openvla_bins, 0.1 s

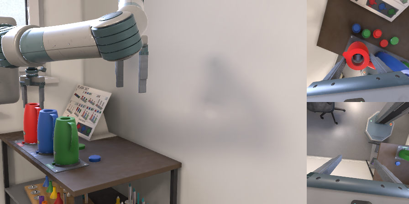R -75 -52 1224, -2 98 18, -58 -16 80, 128. L -651 25 2032, -2 98 19, 94 8 -33, 94. Base. Camera 626, 2 -98 -19

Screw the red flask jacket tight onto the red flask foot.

128 128 128 128 128 128 255 128 128 128 128 128 128 165 128 128 128
